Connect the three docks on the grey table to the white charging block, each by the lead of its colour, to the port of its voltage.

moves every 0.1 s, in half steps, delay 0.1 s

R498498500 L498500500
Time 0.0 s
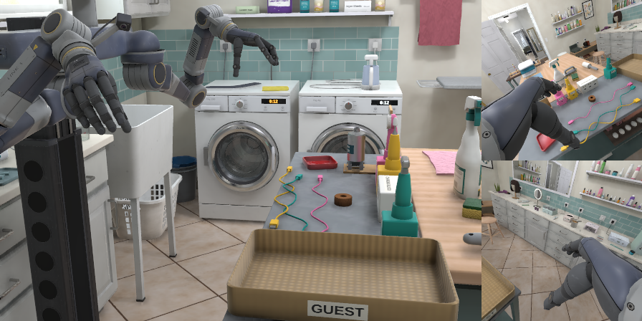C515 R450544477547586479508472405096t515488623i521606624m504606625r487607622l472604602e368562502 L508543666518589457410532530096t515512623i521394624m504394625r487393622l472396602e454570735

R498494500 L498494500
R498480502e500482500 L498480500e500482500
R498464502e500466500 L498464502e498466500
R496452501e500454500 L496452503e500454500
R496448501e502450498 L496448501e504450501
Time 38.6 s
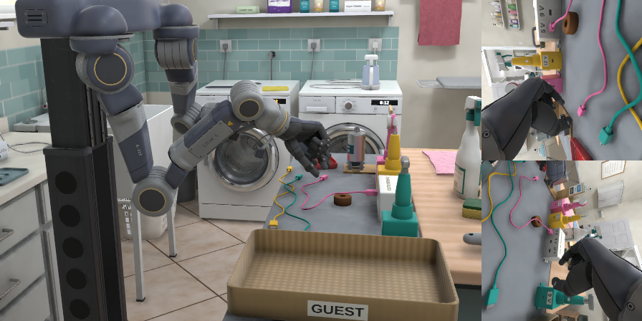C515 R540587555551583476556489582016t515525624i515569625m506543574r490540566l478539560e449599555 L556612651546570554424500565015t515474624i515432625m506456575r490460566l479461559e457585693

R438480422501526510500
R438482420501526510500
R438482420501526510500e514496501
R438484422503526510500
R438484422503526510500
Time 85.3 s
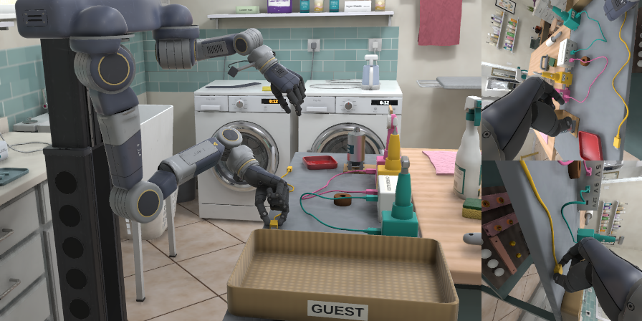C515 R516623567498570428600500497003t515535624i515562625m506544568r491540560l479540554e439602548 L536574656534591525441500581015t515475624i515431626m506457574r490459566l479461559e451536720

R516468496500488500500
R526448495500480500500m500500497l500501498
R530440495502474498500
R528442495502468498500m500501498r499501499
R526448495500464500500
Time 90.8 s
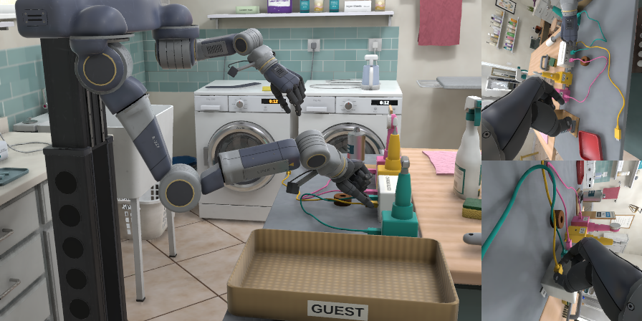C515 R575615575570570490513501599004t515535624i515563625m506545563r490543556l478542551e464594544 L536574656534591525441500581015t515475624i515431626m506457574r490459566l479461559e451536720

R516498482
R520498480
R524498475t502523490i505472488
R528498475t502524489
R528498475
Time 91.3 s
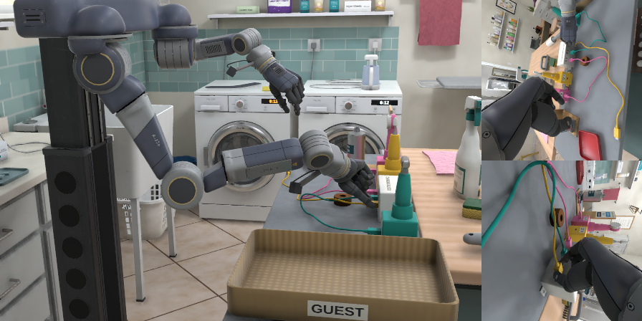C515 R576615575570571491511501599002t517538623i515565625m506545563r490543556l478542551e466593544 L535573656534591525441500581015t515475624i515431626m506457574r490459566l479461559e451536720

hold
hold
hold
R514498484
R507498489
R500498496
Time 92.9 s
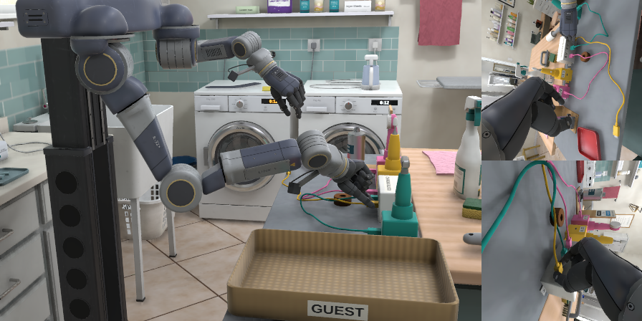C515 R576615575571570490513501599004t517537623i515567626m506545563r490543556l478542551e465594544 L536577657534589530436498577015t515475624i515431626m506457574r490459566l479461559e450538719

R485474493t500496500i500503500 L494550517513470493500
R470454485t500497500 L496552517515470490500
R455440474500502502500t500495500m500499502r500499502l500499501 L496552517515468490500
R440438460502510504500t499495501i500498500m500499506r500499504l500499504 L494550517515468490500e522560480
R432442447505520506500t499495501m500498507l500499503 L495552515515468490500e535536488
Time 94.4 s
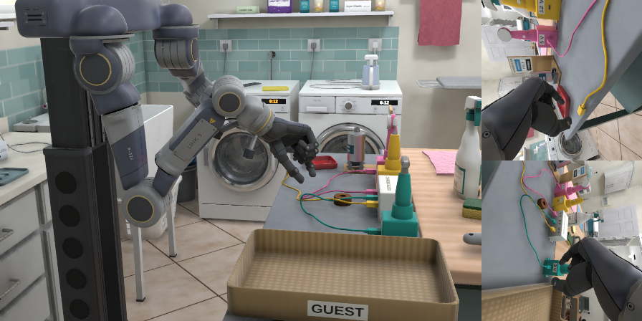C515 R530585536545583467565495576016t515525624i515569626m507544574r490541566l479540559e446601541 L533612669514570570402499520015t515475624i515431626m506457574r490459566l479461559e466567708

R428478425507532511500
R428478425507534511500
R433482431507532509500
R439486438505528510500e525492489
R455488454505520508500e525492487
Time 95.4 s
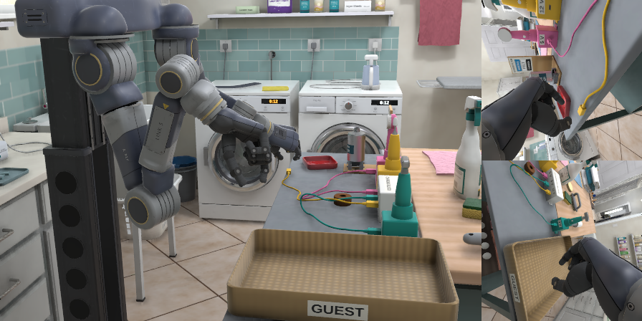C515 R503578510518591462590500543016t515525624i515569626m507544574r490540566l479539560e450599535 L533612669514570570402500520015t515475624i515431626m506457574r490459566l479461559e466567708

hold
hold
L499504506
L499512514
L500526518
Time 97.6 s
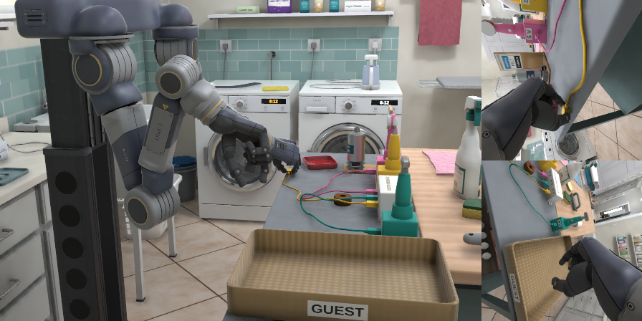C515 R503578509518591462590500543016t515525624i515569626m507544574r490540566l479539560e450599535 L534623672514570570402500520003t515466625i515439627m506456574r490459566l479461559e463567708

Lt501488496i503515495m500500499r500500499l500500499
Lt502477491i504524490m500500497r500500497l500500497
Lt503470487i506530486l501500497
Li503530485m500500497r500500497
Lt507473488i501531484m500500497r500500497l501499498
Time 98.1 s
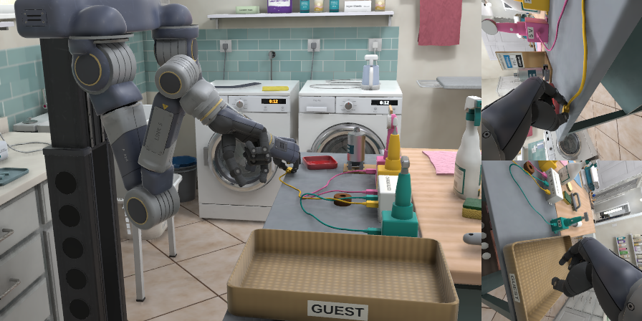C515 R503578509519591462590500543016t515525624i515569626m507544574r490540566l479539560e450599535 L534623673515570570402501520000t511463624i519441626m506456571r490459563l479461557e463567708

Lt510473488i505530485m500500497l501500498
Lm500500497r500500497l500500498
Lm500500497l500500498
L498494500i506529486m500500497r500499497l500500498
L498482500500502500500
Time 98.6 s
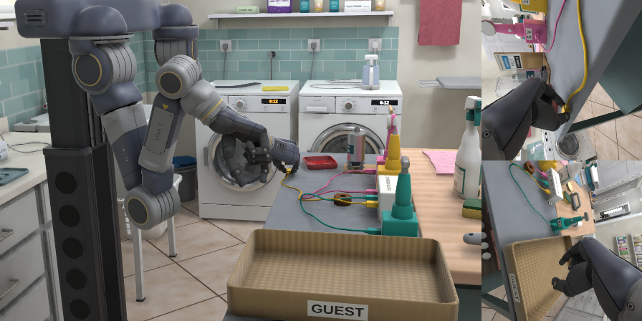C515 R503578509518591462590500543016t515525624i515569626m507544574r490540566l479539560e450599535 L534623672514570570402500520001t516464624i516442626m506456567r490459559l479460554e463568708

L500460496500508500500t503475489i505526488m500500497r499499498l500499498
L501436492500516500500t501483494i503518493r499499498
L503424490500524500500t501486495i502515495m500499498
L505426487500532500500r500499499l500499499
L508434483500536500500r500499499
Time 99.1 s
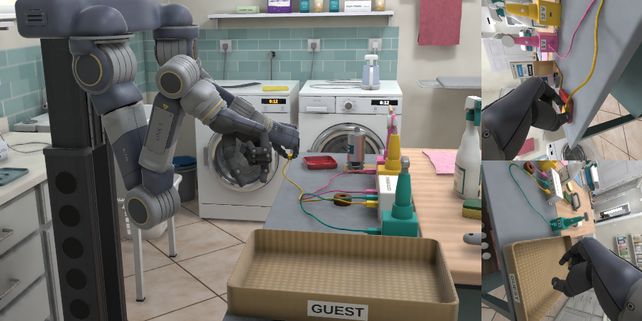C515 R503578510518591462590500543016t515525624i515569626m507544574r490540566l479539560e450599535 L535609671524570567406500534001t517465624i516441626m506455563r490458556l478459551e462560713

L512440479500536498500
L517444472500536498500
L521446468500536500500e514422515
L524452463500536500500e521426508
L526458459500536498500e522430504
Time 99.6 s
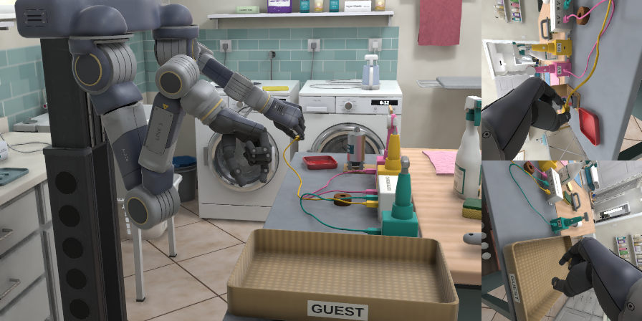C515 R503578510518591462590500543016t515525624i515569626m507544574r490540566l479539560e450599535 L541593663546570555423500564001t517465624i515441626m506455563r490457556l478458551e462539719

L530464459500536498500t501485495i503517494e526436501
L532470457500536500500t501486496i503516495
L534478454500536500500t501485495i503517494
L537484452500536498500
L537490452500536498500t501481493i503519492
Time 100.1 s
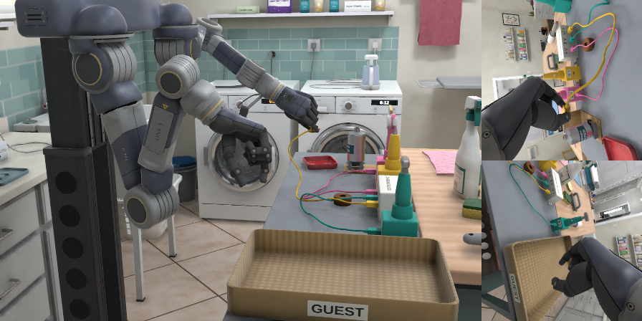C515 R503578510518591462590500543016t515525624i515569626m507544574r490540566l479539560e450599535 L551585650562570537449500586002t517465625i516441626m506455563r490457556l478458551e470522719

L537496452500536500500t501483494i503517493
L537504452498536500500t501481493i503519492
L537510452498536500500t501485495i502515495
L538518456500536500500t501484494i502516494
L536526458500538498500t501485495i502515495
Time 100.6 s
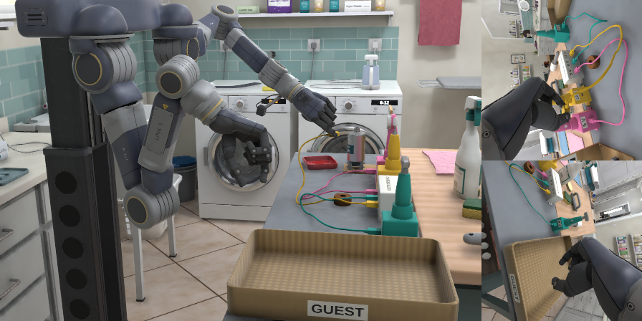C515 R503578510518591462590500543016t515525624i515569626m507544574r490540566l479539560e450599535 L563586636570570513481500598002t516465625i516441626m506455563r490457556l478458551e484512713

L534534460500538498500
L531540465500536500500
L527546471500534500500
L524552477500532500500
L517550486500526500500
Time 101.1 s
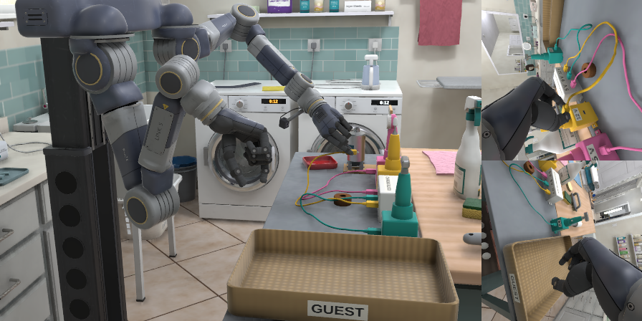C515 R504578509518591462590500543016t515525624i515569626m507544574r490540566l479539560e450599535 L572598626571569489516500599002t516465624i516441626m506455563r490457556l478458551e500512704

L509538493500516500500
L504522496500508500500
hold
L498500500
hold
hold
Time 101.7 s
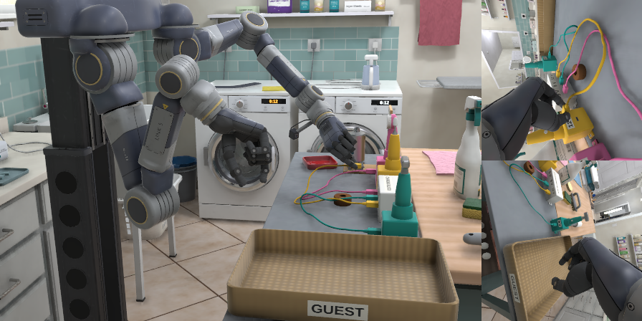C515 R503578510518591462590500543016t515525624i515569626m507544574r490540566l479539560e450599535 L575605624570569481526500596002t516465624i516441626m506455563r490457556l478458551e506518700

L500510500498500500500
L502524500496502502500
L510538499496504502500
L520542496496506502500
L523532494
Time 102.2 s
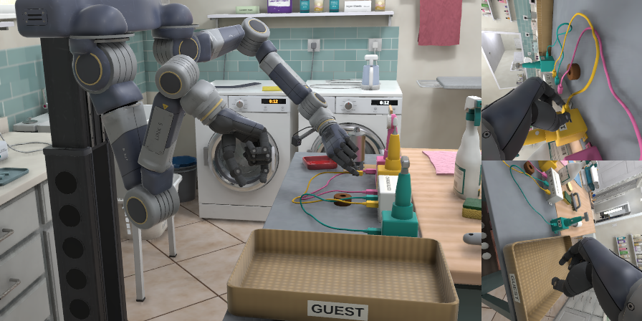C515 R503578510518591462590500543016t515525624i515569626m507544574r490540566l479539560e450599535 L576612624568570478528502596002t516465624i516441626m506455563r490457556l478458551e507523699

L523518494
L520508496
L514502497
hold
L500498498
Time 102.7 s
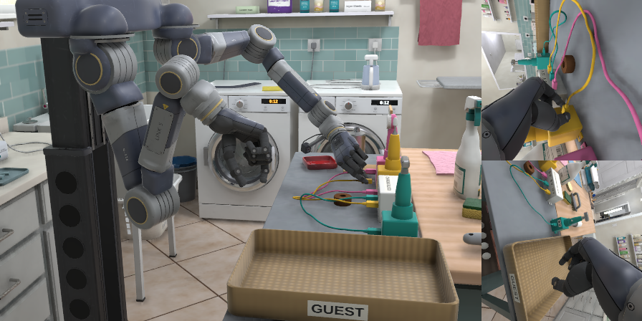C515 R503578509518591462590500543016t515525624i515569626m507544574r490540566l479539560e450599535 L582616623567570477529503595002t516465624i516441626m506455563r490457556l478458551e511529695

hold
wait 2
L500498500498498498500
L504498500
L506498499
L508498497500500498500
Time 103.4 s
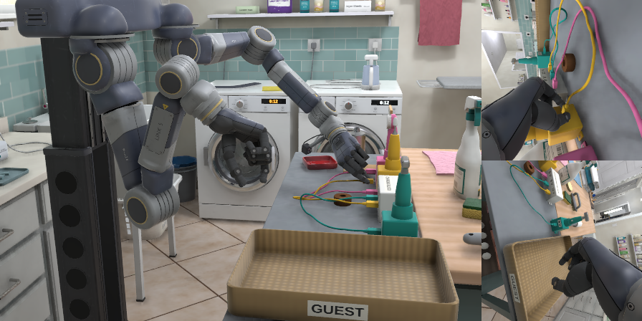C515 R503578510518591462590500543016t515525624i515569626m507544574r490540566l479539560e450599535 L583616623568569477529504596002t516465624i516441626m506455563r490457556l478458551e511530695

L508498499
L510498501
L512498503t501483494i503519493
L512500503t501480493i504521492
L510500503t501478492i504524490
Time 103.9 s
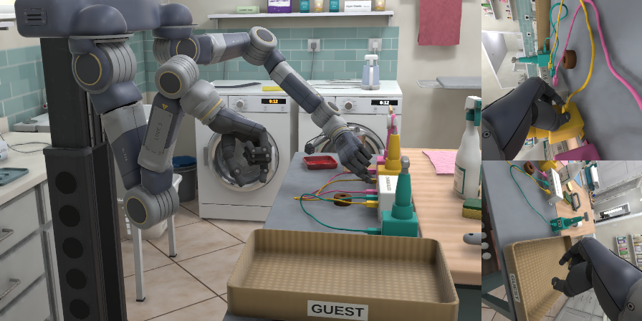C515 R503578509519591462590500543016t515525624i515569626m507544574r490540566l479539560e450599535 L585616622568569476529504596001t516465624i516441626m506455563r490457556l478458551e512530694

Lt502476490i505527488
Lt502474489i503530486
Lt502473488i503531485
hold
L508498503
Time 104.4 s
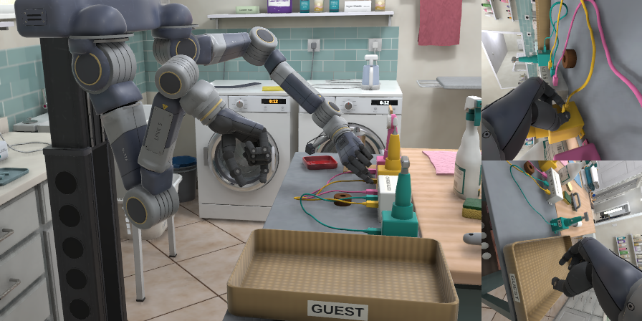C515 R503578509519591462590500543016t515525624i515569626m507544574r490540566l479539560e450599535 L586616622568569476529504596001t516464624i516441626m506455563r490457556l478458551e513530693

L513498505
L519500506
L525500507
L529500509
L535500510
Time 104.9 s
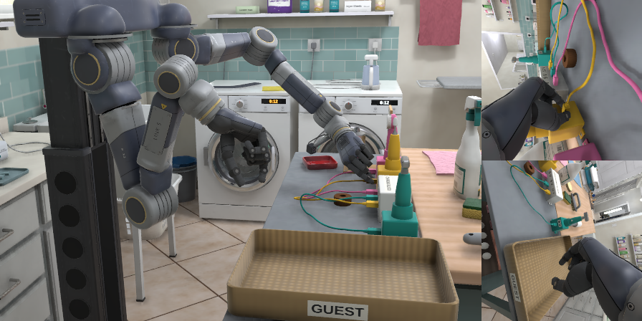C515 R503578509519591462590500543016t515525624i515569626m507544574r490540566l479539560e450599535 L586616622567570475530505595000t518463624i516441626m506455563r490457556l478458551e513530692

L537500510
hold
hold
L523500508
L513500505
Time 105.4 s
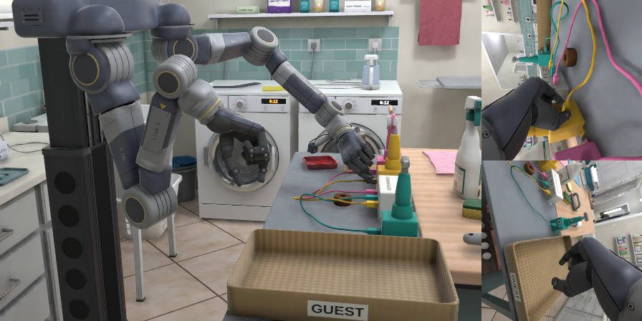C515 R503578510519591462590499543016t515525624i515569626m507544574r490540566l479539560e450599535 L587615623567570475531505595000t519462623i516439627m506455563r490457556l478458551e514530691

L504500502
L496498500
L496498500
hold
hold
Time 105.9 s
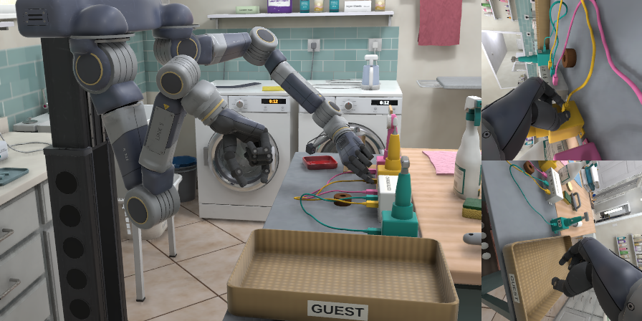C515 R504578509518591462590500543016t515525624i515569626m507544574r490540566l479539560e450599535 L586616623568569476529504596000t517462624i516440627m506455563r490457556l478458551e513530693

hold
Lt501480492i504525490
Lt500493498i501509498
Lt500501500i499499500
Lt500502500i499498500
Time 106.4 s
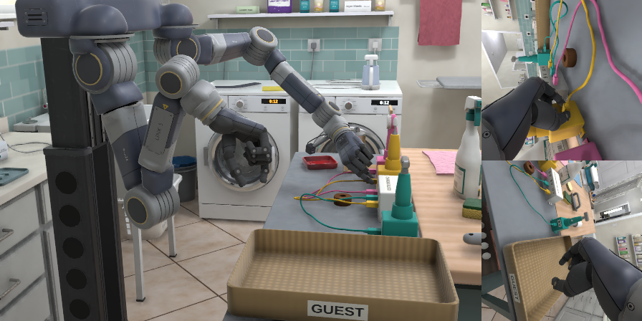C515 R503578509518591462590500543016t515525624i515569626m507544574r490540566l479539560e450599535 L586615623569569477529504596001t517463624i516439627m506455563r490457556l478458551e512530694

Lt500503500i499498499
Lt500504500i499497499
Lt499509500i499492498m500502503r500502504l500501504
Li500494499m500503505r500501503l500501503
Lt498506500i500497499m500500506r500502506l501502505
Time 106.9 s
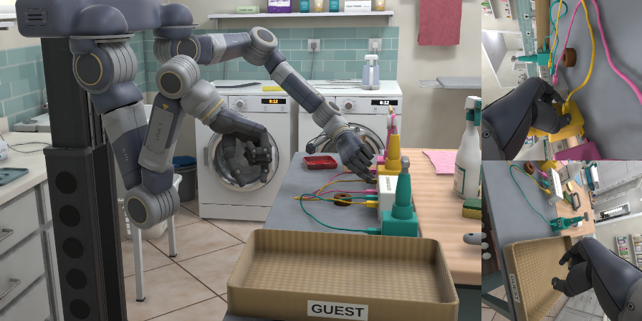C515 R503578510518591462590500543016t515525624i515569626m507544574r490540566l479539560e450599535 L586616623569569477529504596011t517471624i515432625m507457565r490459558l478459553e512530694

Li500501500m500500506r500501504l500500503
Lm500499506l500499503
Lm500500502r500500502l500500502
Lm500500502r500500502
Lm500500502r500500502e498512502
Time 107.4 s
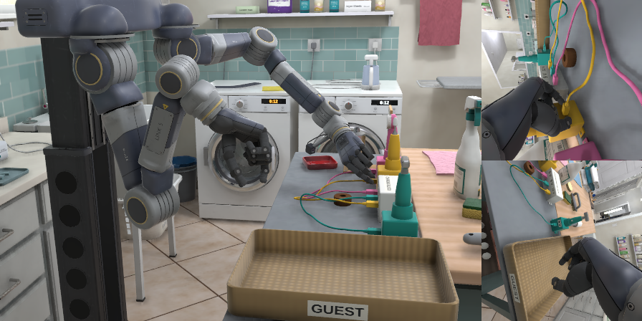C515 R503578510518591462590500543016t515525624i515569626m507544574r490540566l479539560e450599535 L586616623569569477529504596015t515474624i515431625m507457572r490460563l478460557e512530694

Lr500500502l501500501e489528511
Lr500500502e485536514
Ll500500501e485536512
Ll500501501e485538510
Le481542510
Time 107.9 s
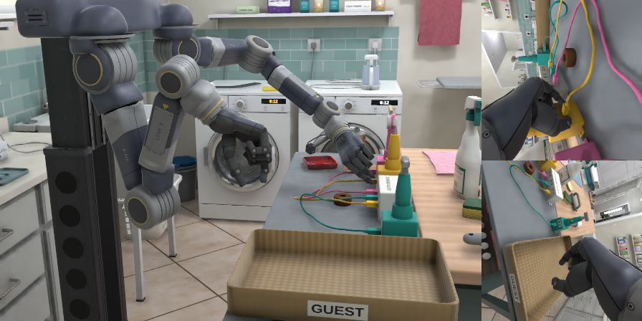C515 R503578510518591462590500543016t515525624i515569626m507544574r490540566l479539560e450599535 L586616623569569477529504596015t515474624i515431625m507457574r490460566l478460559e509536697

Le483538508
Le483538506
Le480542504
Le482544500
Le480546498
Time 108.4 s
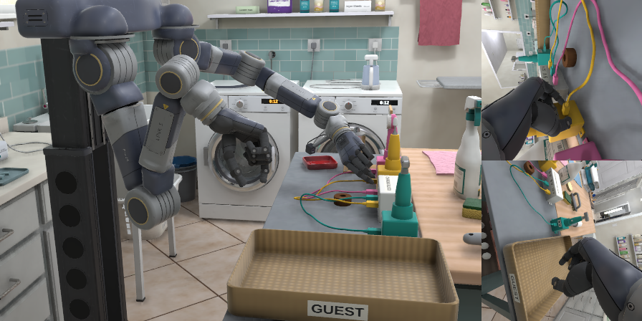C515 R503578510518591462590500543016t515525624i515569626m507544574r490540566l479539560e450599535 L586615623568569477529504596015t515474624i515431625m507457574r490460566l478461559e503547699

L498496500e481544496
L494488501e486526499
L488478501e491502507
L478458504e488476521
L464440506502500504500e485452532
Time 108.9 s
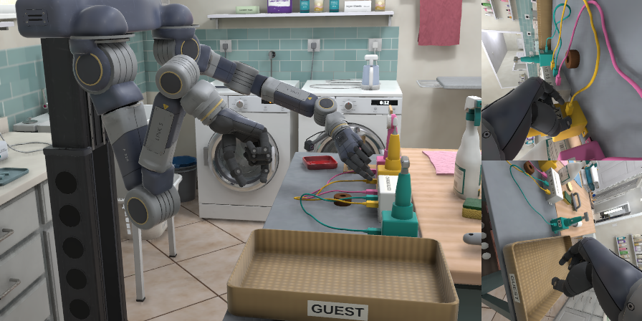C515 R504578510518591462590500543016t515525624i515569626m507544574r490540566l479539560e450599535 L584612623569569477529504596015t515474624i515431625m507457574r490460566l478461559e498555700

L452428507505496512500e490420535
L443424508508494519500e499392528
L439426510509494525500e498380520
L437430511509494527500e491386511
L441438508508494523500e488404503
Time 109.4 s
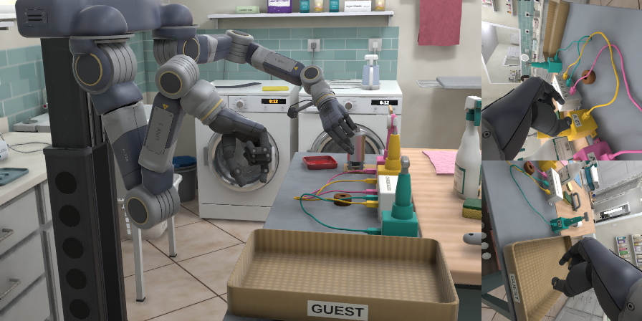C515 R503578510518591462590500543016t515525624i515569626m507544574r490540566l479539560e450599535 L570593626558580484524502597015t515474624i515431625m507457574r490460566l478461559e496531708

L446446507508494519500e482420502
L460462506506496516500
L476478504503498510500
L488490501
hold
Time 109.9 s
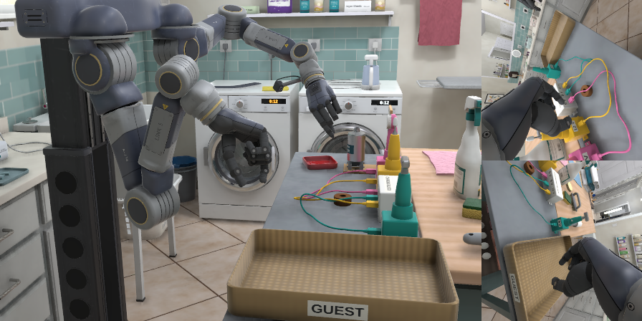C515 R503578510518591462590500543016t515525624i515569626m507544574r490540566l479539560e450599535 L559583628546588491520500598015t515474624i515431625m507457574r490460566l478461559e492512709

hold
hold
hold
hold
hold
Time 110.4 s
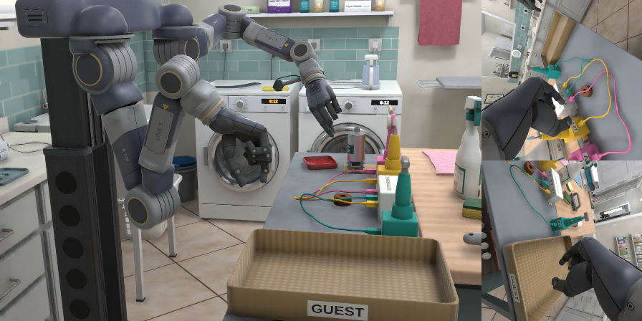C515 R503578510518591462590500543016t515525624i515569626m507544574r490540566l479539560e450599535 L559583628546588491520500598015t515474624i515431625m507457574r490460566l478461559e491512709

hold
hold
hold
hold
hold
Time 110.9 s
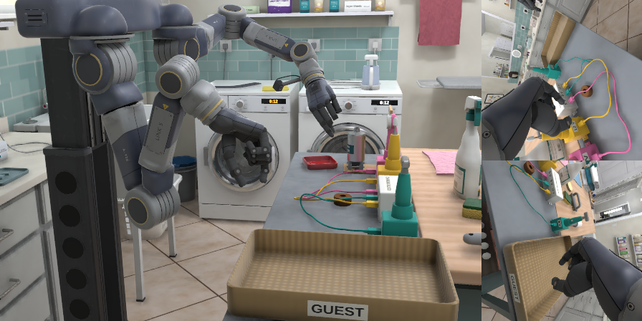C515 R503578510518591462590500543016t515525624i515569626m507544574r490540566l479539560e450599535 L559583628546588491520500598015t515474624i515431625m507457574r490460566l478461559e491512709

done
